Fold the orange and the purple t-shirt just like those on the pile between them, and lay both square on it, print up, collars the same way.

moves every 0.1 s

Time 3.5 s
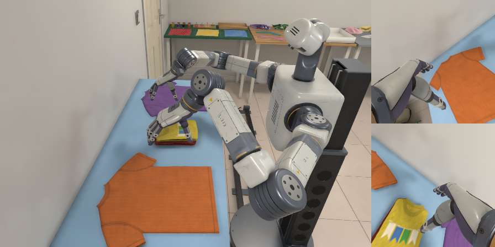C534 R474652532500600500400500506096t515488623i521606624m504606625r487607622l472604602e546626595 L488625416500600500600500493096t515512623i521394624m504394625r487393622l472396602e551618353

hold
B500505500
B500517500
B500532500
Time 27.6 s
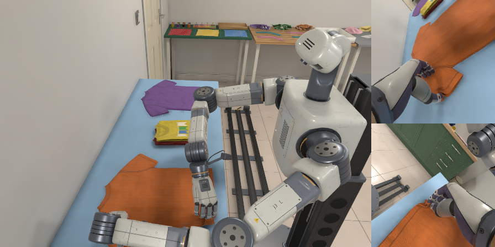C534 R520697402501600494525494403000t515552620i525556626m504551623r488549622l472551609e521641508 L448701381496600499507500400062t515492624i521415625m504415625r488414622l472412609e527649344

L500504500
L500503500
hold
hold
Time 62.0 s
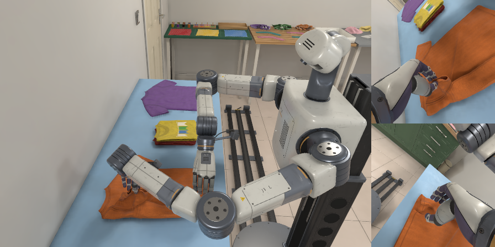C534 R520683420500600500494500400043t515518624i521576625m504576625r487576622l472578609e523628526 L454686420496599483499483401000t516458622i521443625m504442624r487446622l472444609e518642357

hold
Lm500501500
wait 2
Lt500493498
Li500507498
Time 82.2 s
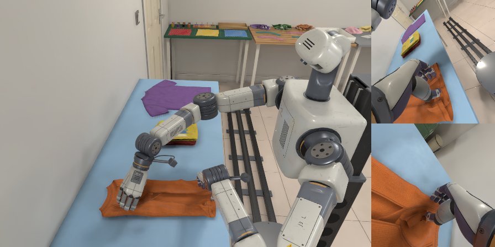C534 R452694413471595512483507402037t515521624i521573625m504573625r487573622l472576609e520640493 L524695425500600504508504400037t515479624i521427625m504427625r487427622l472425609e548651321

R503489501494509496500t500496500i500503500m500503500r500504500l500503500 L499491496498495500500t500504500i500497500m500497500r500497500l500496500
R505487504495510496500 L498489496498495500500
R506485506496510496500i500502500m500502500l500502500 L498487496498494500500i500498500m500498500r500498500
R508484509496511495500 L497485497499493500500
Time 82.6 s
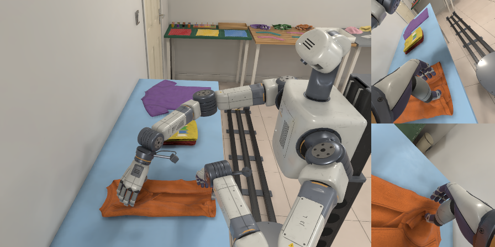C534 R453689414477597508471501404043t515517624i521576625m504576625r487577622l472578609e520638499 L524692424500600501514501401043t515482624i521424625m504424625r487424622l472421609e548649320

R509483510496512494500 L496483498499492500500r500499500
R510481513496513494500 L496482498499492500500
R509481513497512495500 L496482499500492500500
R506487509498508496500 L497488500500495500500
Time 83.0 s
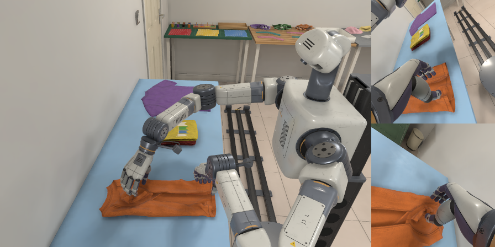C534 R457682418485599506455499411045t515517624i521576625m504577625r487577622l472579609e520635507 L522685423500600500525500403044t515483624i521423625m504423625r487423622l472421609e547646320

Re500495504
hold
R500501500
hold
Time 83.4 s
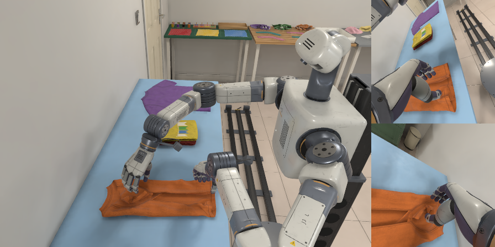C534 R459680420488599505451499413045t515517624i521576625m504577625r487577622l472579609e520634508 L522683423500600500528500404044t515483624i521423625m504423625r487423622l472421609e547645320

hold
R497505501499497500500t500504500i500498500m500499500r500498500l501498500
R493511502499494501500t501508499i500496499m500498499r500496500l501496500
R491515503499492501500t500502500i500499500m500499500r500496500
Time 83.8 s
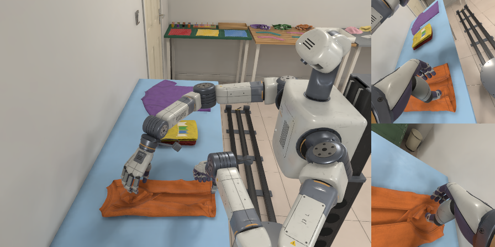C534 R458681420488599504453498412042t515519624i521575625m504576625r487576622l472578609e520636508 L522683423500600500528500404044t515483624i521423625m504423625r487423622l472421609e547645320

R491516503499492501500t500505500i500497500m500498500r500496500l500496500
R491517503498491501500t500501500i500497500m500496500r500497500
R492517503498491501500t500501500m500495500
R493518502499492500500t500503500m500499500
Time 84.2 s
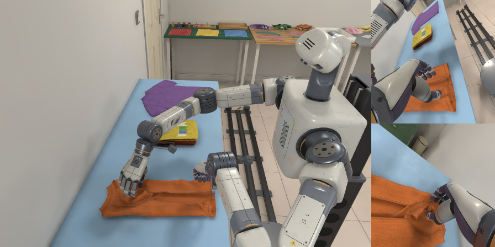C534 R454689421486599500466496406033t515524624i521571625m504572625r487571622l473573609e521641506 L522683423500600500528500404044t515483624i521423625m504423625r487423622l472421609e547645320

R495517501500493500500t500500501i500499500m500499500
R497515501500494500500t500503500i500498500
R498513501500495500500t500498500i500499500
R499511500500496500500
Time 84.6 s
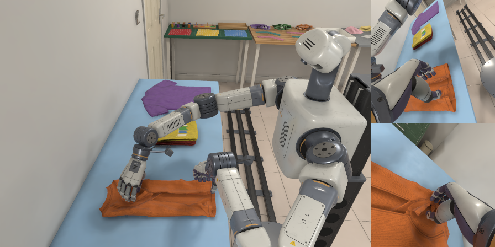C534 R452695422486599499474495403030t515525624i521570625m504571625r487571622l473573609e521645502 L522683423500600500528500404044t515483624i521423625m504423625r487423622l472421609e547646320

R499509500500496501500
R499508500500497500500
R499506500500498500500
hold
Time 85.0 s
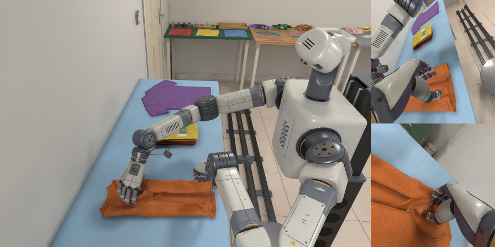C534 R452698422486599498479495402032t515523624i521570625m504571625r487571622l473573609e522647501 L522683423500600500528500404044t515483624i521423625m504423625r487423622l472421609e547645320

R500501499
hold
hold
hold
Rt500503500r500495500l500495500
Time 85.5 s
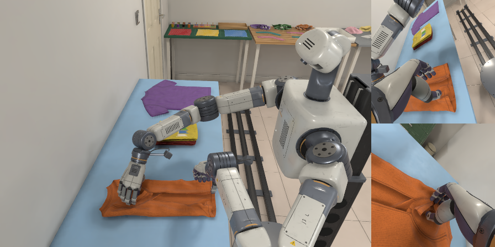C534 R452699422486599498479495402032t515523624i521570625m504571625r487571622l473573609e522647500 L522683423500600500528500404044t515483624i521423625m504423625r487423622l472421609e547645320

Rt500507499i500498500m500499500
R500499500t501511498i500495500m500497500
Rt501510497i500495499r500498500l500498500
Rt500508498i500495499m500497499r500498500l500497500
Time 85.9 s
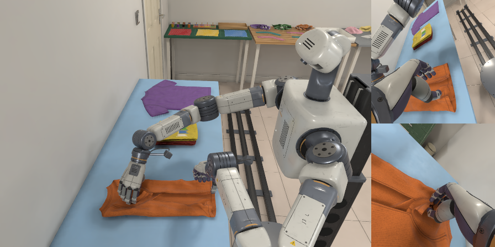C534 R452699422486599498479495402019t516533623i521566625m504569625r487566622l473568609e522647500 L522683423500600500528500404044t515483624i521423625m504423625r487423622l472421609e547645320

Rt500505499m500497499r500497500l500497500
R500500499i500498500
Rt500502500i500498500m500498500r500498500l500498500
Ri500498500m500498500r500498500l500498500
